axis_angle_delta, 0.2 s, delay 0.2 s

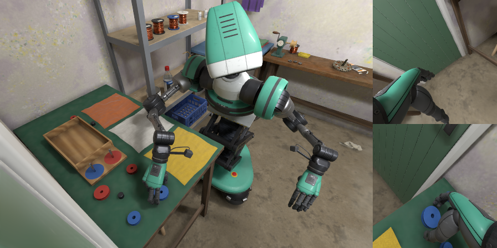R 673 15 800, 0 0 -100, 96 28 0, 72, tips 15 3 124, 23 91 125, 6 90 125, -10 40 66, -22 39 60. L 311 459 705, 0 0 -100, -100 0 0, 96, tips 15 12 123, 21 -106 124, 4 -106 125, -13 -107 122, -28 -104 102. Base. Camera 895 311 1488, -59 -44 -68, -59 81 -1

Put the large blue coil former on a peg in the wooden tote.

right position: -0.1 0.0 -0.5; gripper: 7.2; thumb: 0.0 0.0 0.0; index: 0.0 0.0 0.0; middle: 0.0 0.0 0.0; little: 0.0 0.0 0.0
left position: 0.0 0.0 0.0
base: 0.0 0.0 0.0
